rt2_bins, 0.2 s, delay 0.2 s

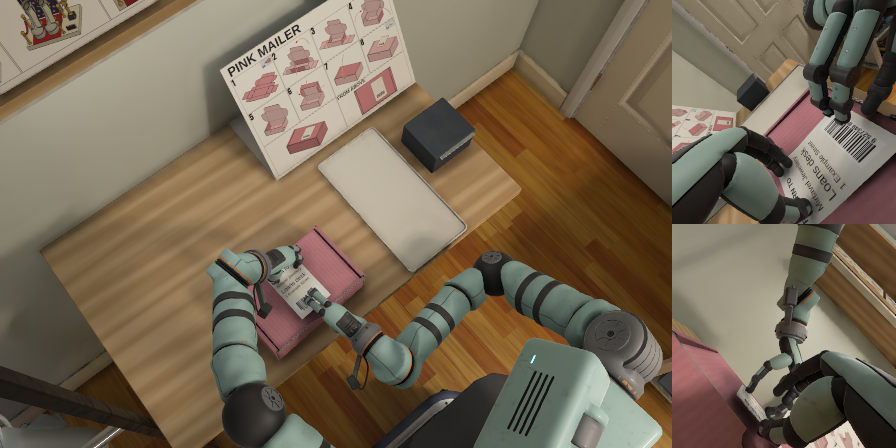R 498 79 961, 76 6 -65, 64 14 75, 27, tips 13 18 105, 18 57 105, 3 57 105. L 592 82 945, 0 0 -100, -9 100 0, 36, tips 13 -15 105, 18 -64 105, 3 -63 105. Base. Camera 217 257 2222, 28 -23 -93, -64 -77 0

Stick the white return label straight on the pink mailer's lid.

0 133 127 131 128 166 126 177 128 128 128 128 128 128 128 128 128 128 128 128 128 128 128 141 128 128 128 128 128 128 128 128 128 128 128 128
